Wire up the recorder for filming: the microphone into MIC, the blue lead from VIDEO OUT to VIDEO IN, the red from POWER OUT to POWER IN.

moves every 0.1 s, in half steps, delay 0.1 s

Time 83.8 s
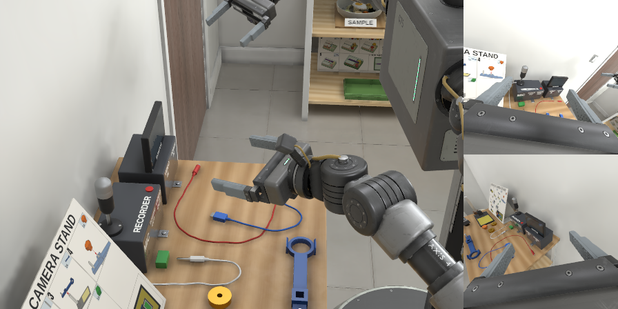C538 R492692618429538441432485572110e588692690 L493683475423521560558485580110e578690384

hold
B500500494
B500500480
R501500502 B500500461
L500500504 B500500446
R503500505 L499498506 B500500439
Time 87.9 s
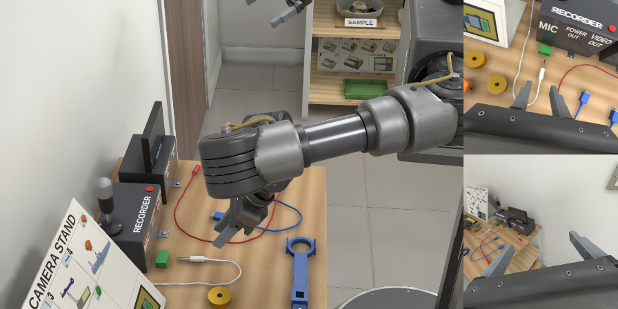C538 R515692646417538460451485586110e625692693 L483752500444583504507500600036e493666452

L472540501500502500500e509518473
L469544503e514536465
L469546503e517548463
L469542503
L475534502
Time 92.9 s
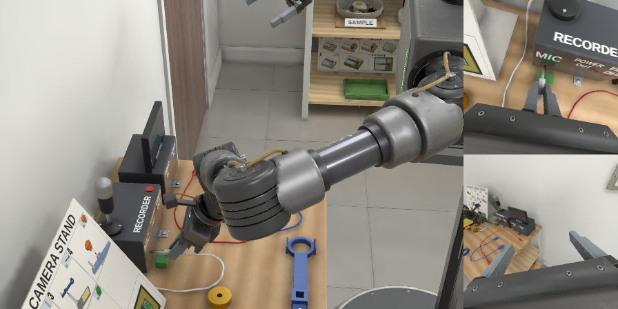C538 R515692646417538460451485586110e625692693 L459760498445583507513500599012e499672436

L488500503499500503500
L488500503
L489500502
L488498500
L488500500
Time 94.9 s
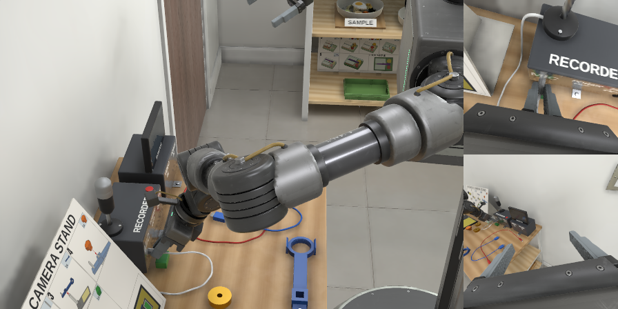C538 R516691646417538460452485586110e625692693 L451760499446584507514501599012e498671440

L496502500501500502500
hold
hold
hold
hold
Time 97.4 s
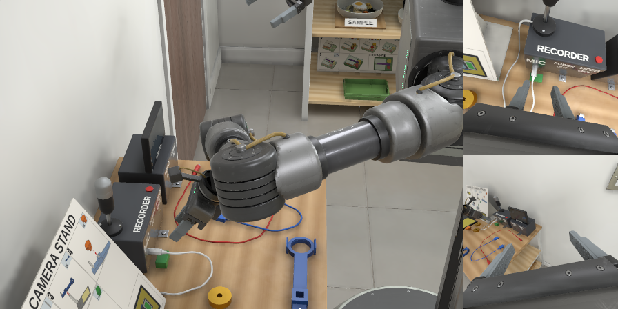C538 R515692646417538460451485586110e625692693 L467746505445583512521500598043e497664441

L583516573500518500500e472504586
L583522573500518500500e473502604
L583522573499518498500e472492621
L574518565499516498500e481488620
L565516554500512500500e490484620
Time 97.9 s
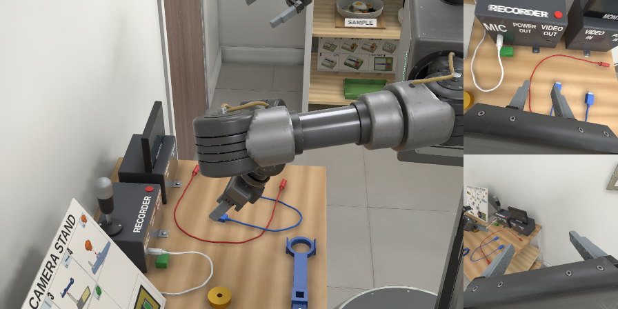C538 R515692646417538460452485586110e625692693 L488751524448583520536500593043e490663468

L549512540500510500500e497488594
L535508530
L518506514499504498500
hold
hold
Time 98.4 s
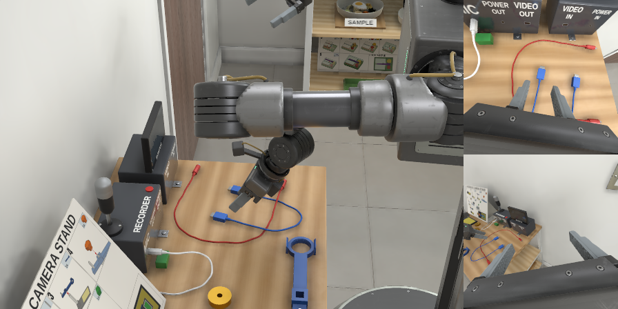C538 R515692646417538460451485586110e625692693 L495753530449583523541500591043e490661483

hold
hold
L489520505
L476540510
L465554512
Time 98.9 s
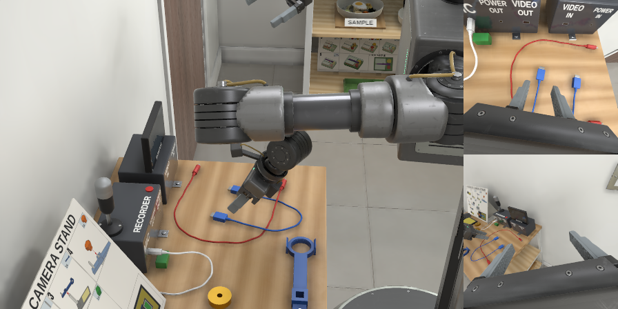C538 R515692646417538460452485586110e625692693 L493757531449583522541500591043e490666479

L462554514503498501500
L465548512
L475536509
L487520506
hold
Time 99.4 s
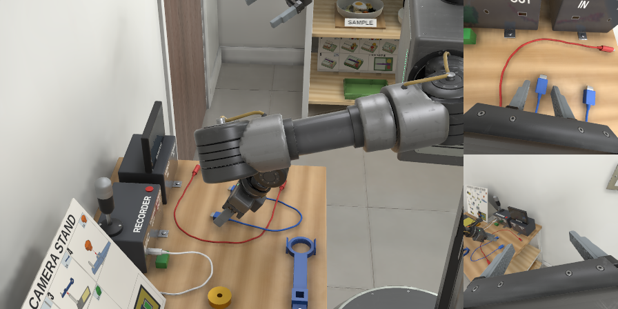C538 R515692646417538460451485586110e625692693 L486768534449583522540500592043e491676472

hold
L500500500
hold
hold
L500500500500500500460
L500500500500500500460
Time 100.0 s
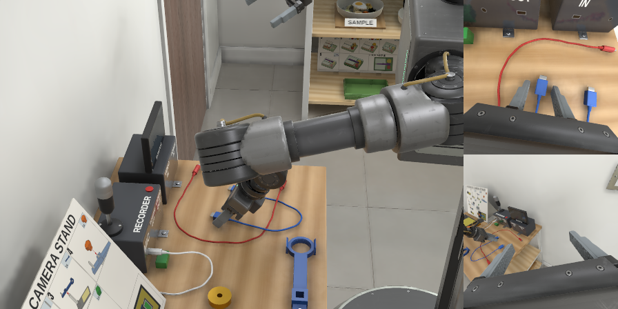C538 R515692646417538460451485586110e625692693 L486768534449583523540499592043e491677472

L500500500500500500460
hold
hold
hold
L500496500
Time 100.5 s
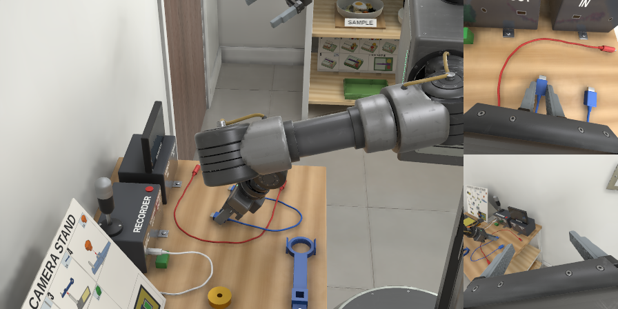C538 R515692646417538460451485586110e625692693 L486768534449583523540499592020e491677472

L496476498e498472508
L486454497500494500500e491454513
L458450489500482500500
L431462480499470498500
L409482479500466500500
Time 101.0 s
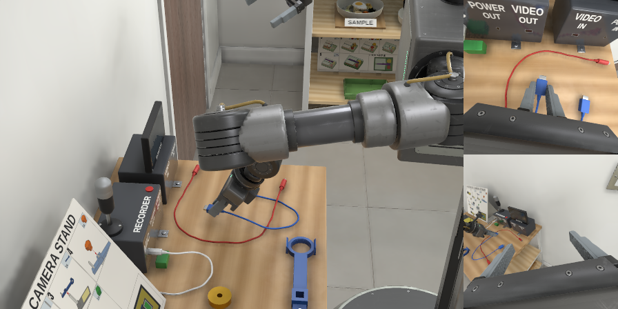C538 R515692646417538460452485586110e625692693 L478759532447583517529499596021e490668473

L408500482498472501500
L425506490498482501500
L450502499500492500500
L473500503
L491500501501500502500
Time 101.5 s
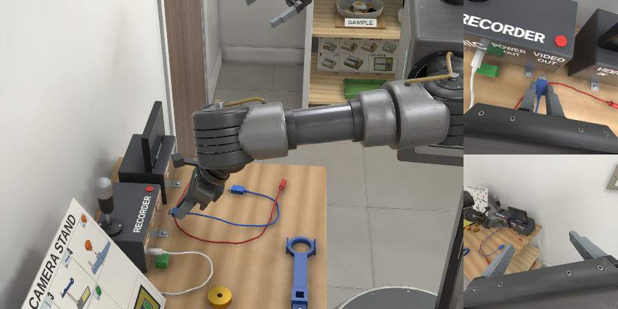C538 R515692646417538460451485586110e625692693 L461759530445583509515500599020e490668472

hold
hold
hold
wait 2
L497498499
L494498501e499490506
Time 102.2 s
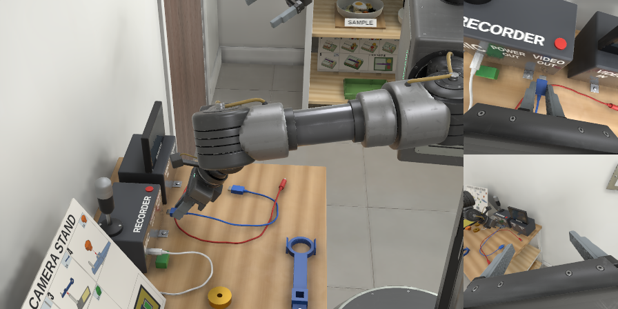C538 R515692646417538460451485586110e625692693 L461759530444583509515500599020e490668472

L491500501500498500500e500494507
L492500503
L494500501
L491500501
L490500499
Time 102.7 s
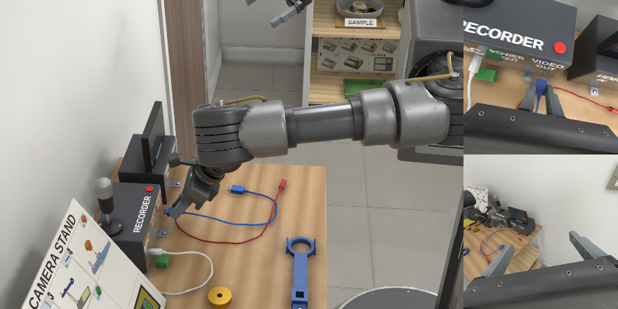C538 R515692646417538460451485586110e625692693 L459759531444583508514500599020e490667473

L490500499
L491500501
L493500500
hold
L496498500
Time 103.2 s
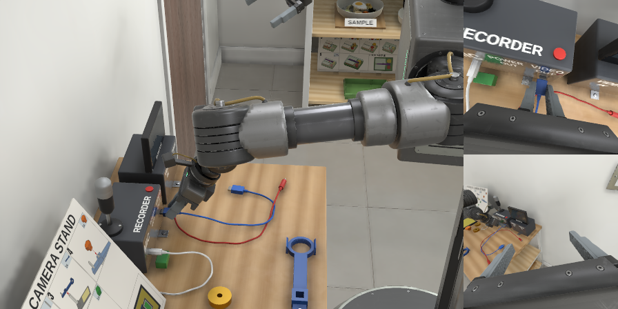C538 R515692646417538460451485586110e625692693 L457759531444583508514500599020e490667473

L497498502
L496498505
hold
L494500501
L491500501
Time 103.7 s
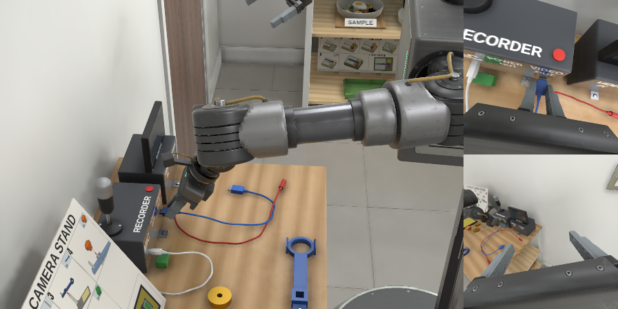C538 R515692646417538460451485586110e625692693 L457759531445583508514500599020e490667473

L488500500
L484500501
L479500501
L478500502
L476500503
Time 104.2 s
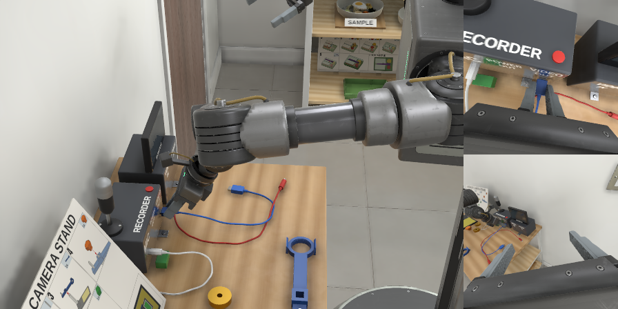C538 R516692646417538460452485586110e625692693 L456759531445583508515500599020e490667473

L481500503
L478500502
L473500503
L496504500500500500500
L496502500501500502500
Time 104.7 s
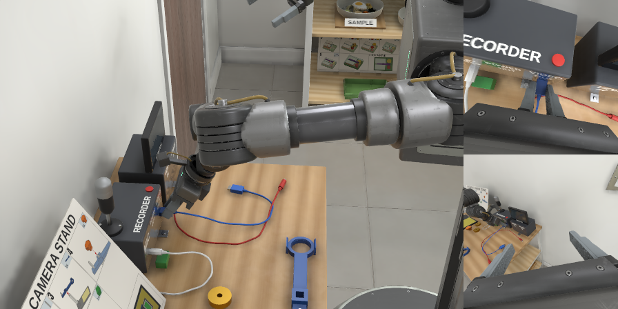C538 R516691645417538460452485586110e625692693 L455759531446584508514500599020e490667473

hold
L494502501501500502500
hold
hold
L497500499501500502500
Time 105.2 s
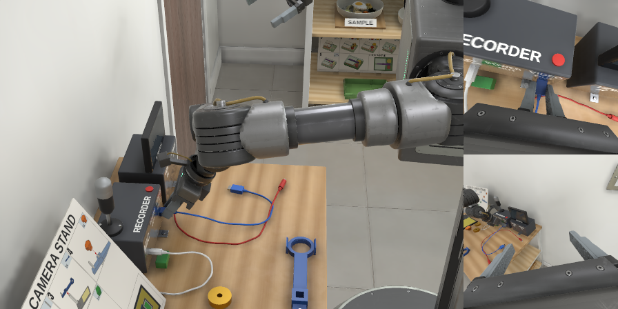C538 R516692646417538460452485586110e625692693 L455759531446583508514500599020e490667473

L502500499
hold
hold
hold
hold
L503500501498500501523
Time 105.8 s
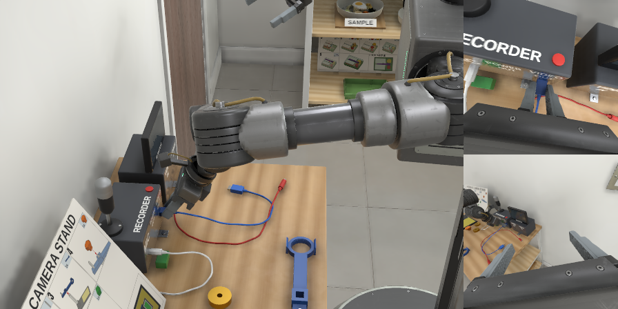C538 R515692646417538460452485586110e625692693 L455759531445583509514499599020e490667472

hold
L504500500500500500500
L502498499
L502496499
L509478499
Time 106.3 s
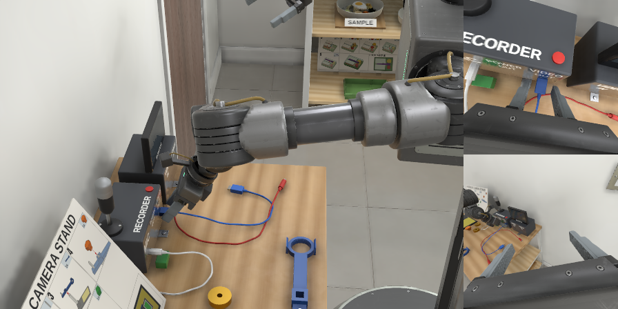C538 R515692646417538460451485586110e625692693 L456759531444583508514500599043e490667473

L522456498
L541436505500502500500
L560432512500504500500
L580446530500508500500e499452548
L595466546498510501500e505440591
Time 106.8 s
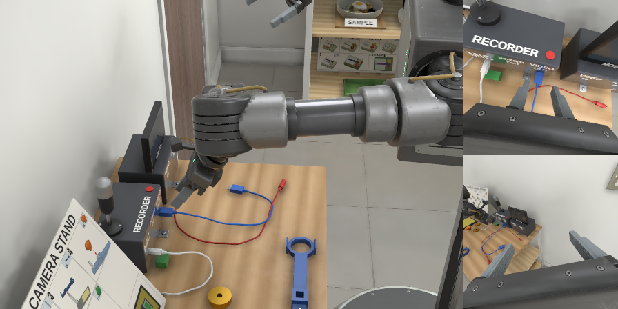C538 R515692646417538460451485586110e625692693 L465746532445583510516499599043e489657476

L602486557498512501500e514434628
L604498560498512501500e523452639
L604514560497512499500e534470641
L600524558497512499500e542492639
L585532548498510501500e542520620
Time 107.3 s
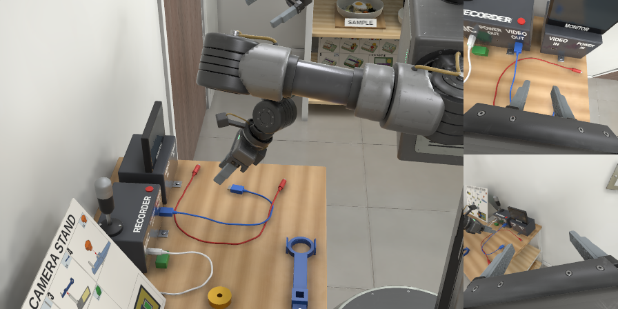C538 R515692646417538460452485586110e625692693 L491745547445582515527500596043e496647510

L573538541500508500500e538536594
L555536531500506500500
L536528520500504500500
L518514510500504500500
hold
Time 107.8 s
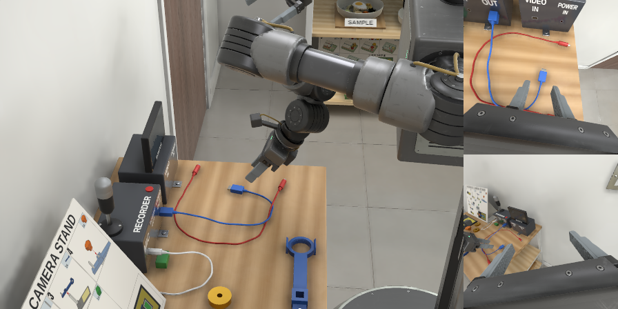C538 R515692646417538460452485586110e625692693 L506753556446582518533501595043e503655526

hold
hold
hold
L487518506
L473538510
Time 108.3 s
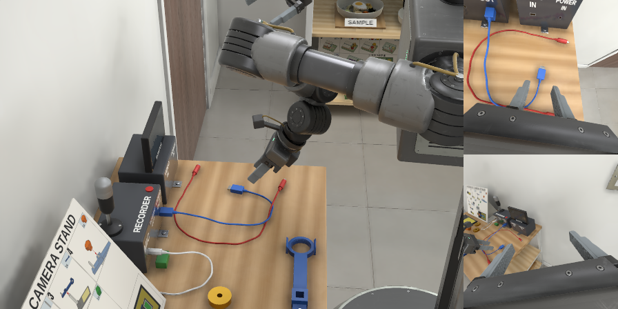C538 R515692646417538460451485586110e625692693 L506753556446582519533500594043e503656525

L461552510
L460554511
L467546511e481550462
L476534508e486550462
L488520503
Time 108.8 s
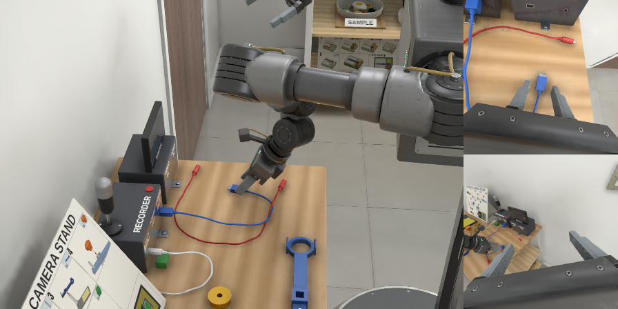C538 R515692646417538460451485586110e625692692 L498766559446582518533501594043e498668517

L496508500
hold
L501500502502500499500
hold
hold
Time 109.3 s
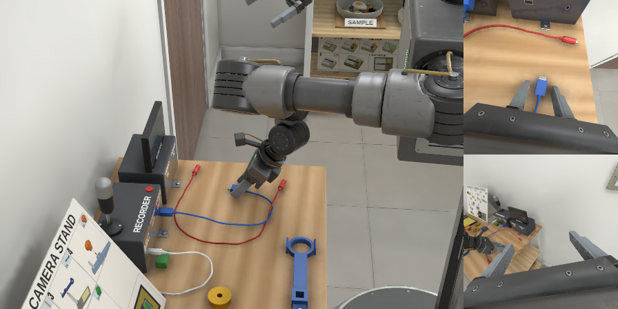C538 R515692646417538460451485586110e625692693 L496768559446582519533500594043e498670515

L499500498500500500460
L500498500500500500460
L500498500500500500460
L502500499500500500466
hold
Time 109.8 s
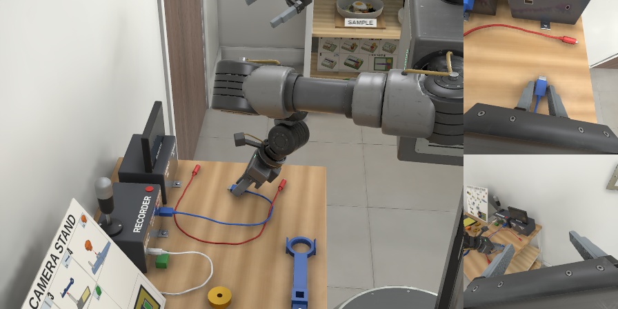C538 R515692646417538460451485586110e625692693 L496767559447582519533500594020e498670515

hold
L500496500
L496478500
L487458499500498500500
L465448493500492500500
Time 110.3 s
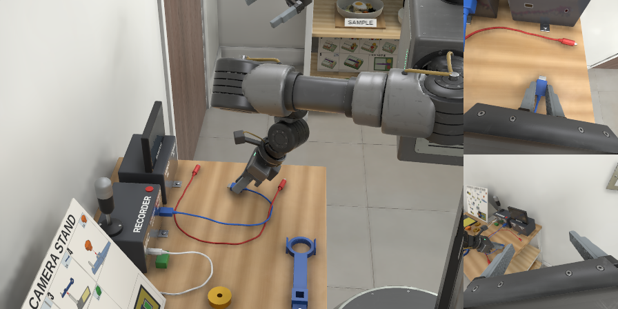C538 R515692646417538460451485586110e625692693 L495763559446582519533500594020e497666514

L441452490500486500500
L414472488500480500500
L402498486500478500500
L404512490500482500500e489502474
L414510495501488502500
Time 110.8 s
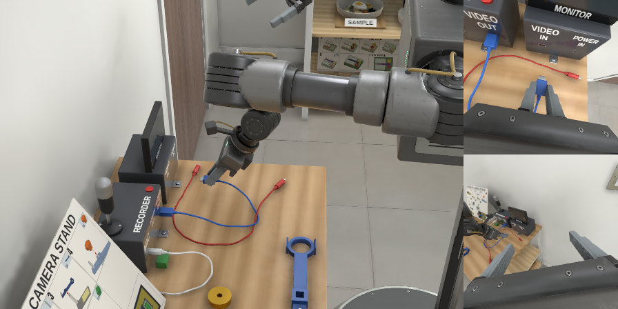C538 R515692646417538460452485586110e625692693 L475758556444583510517500598020e494662506

L434504501501494502500
L456502502
L478500502500498500500
hold
hold
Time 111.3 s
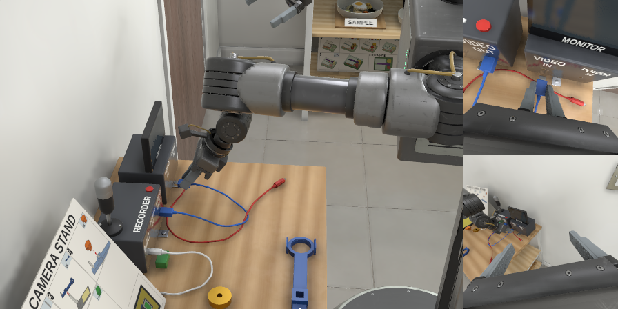C538 R515692646417538460451485586110e625692693 L464759557444582508514500599020e494662505

hold
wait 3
L497500499
L493500500
L489500502
L488500503
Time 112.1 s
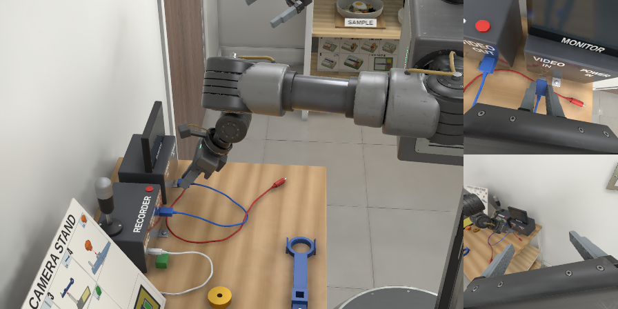C538 R515692646417538460451485586110e625692693 L464759557444582508514500599020e494662505

L488500503
L489500502
L490500499
L493500497
L494500499
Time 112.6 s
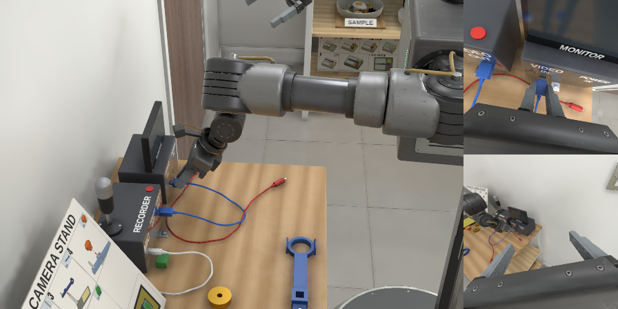C538 R515692646417538460451485586110e625692693 L461759557444582508514500599020e493662504

hold
L495500503
L496500505
L495500503
hold
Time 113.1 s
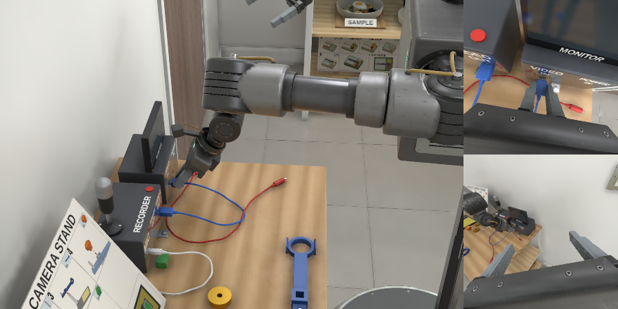C538 R515692646417538460451485586110e625692692 L461759558444582508514500599020e494662505

L493500500
L487500501
L482502502
L479502501
L478502502
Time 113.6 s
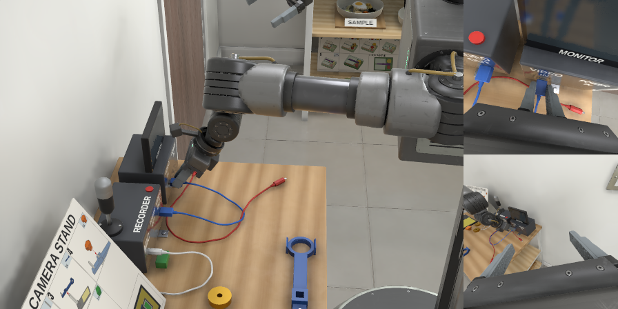C538 R516691646417538460452485586110e625692692 L460759558445583508514500599020e494663504

L476502503
L479502501501500502500
L478502502
L473502503
L496504500500500500500
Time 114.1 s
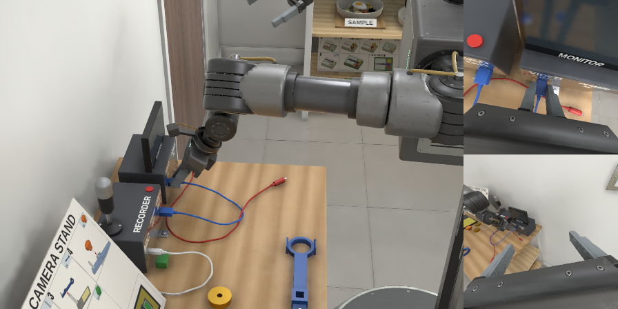C538 R516691645417538460452485586110e625692692 L459759558445583508514500599020e493663504

L496502500501500502500
hold
hold
hold
hold
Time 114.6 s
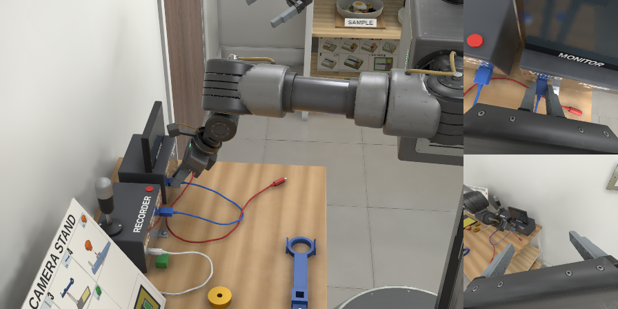C538 R516692646417538460452485586110e625692693 L459759558445583508514500599020e493663504

L497502499502500503500
L502502499
L503502498
hold
hold
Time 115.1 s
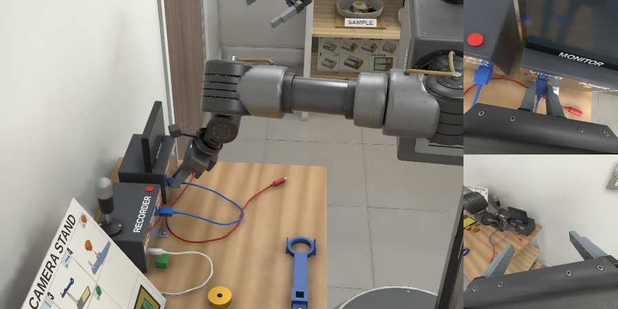C538 R515692646417538460452485586110e625692693 L459759558444582509514499599020e493663503

L503500498499500498515
hold
hold
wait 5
L503496501
L510476501500502500500
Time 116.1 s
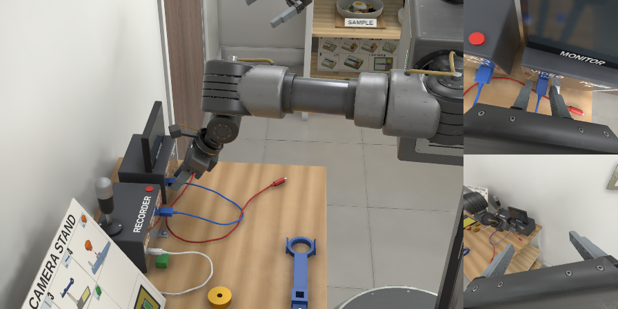C538 R515692646417538460451485586110e625692693 L459759557444582509514499599035e493663503

L521450499500506500500
L536424497500518500500
L549414495500532500500
L557434497499550498500
L561464499499566498500e491460418
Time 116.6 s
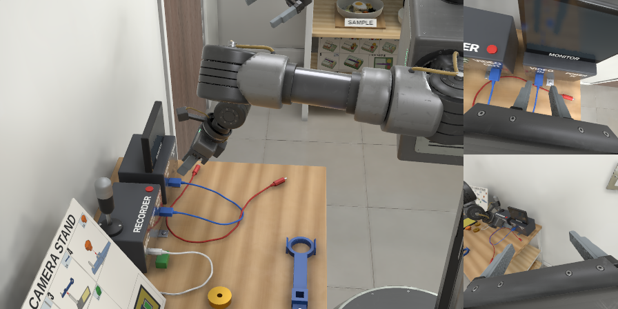C538 R515692646417538460451485586110e625692692 L468743557446582518530499595035e492649494

L559488501499576498500e491484407
L556496503499580498500e493500405
L555500501501578497500e496512411
L556500503501580497500
L556500503502578499500
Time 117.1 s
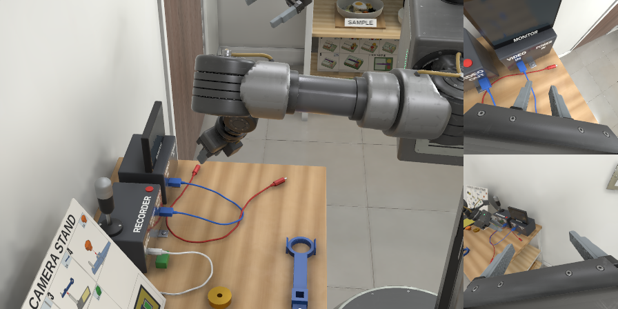C538 R515692646417538460451485586110e625692693 L482740557469583546582500557035e490648473

L557500504502580499500
L557500504501580497500
L556502503501580497500e501496494
L556506503502578499500
L556512503500578500500
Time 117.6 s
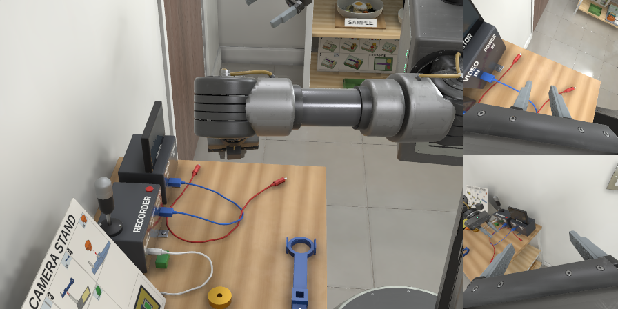C538 R515692646417538460451485586110e625692693 L497741558506583555600499490035e491648468

L556524503500580500500
L553534502499576498500
L552542503499572498500e495530560
L546544502500564500500
L538536500500550500500
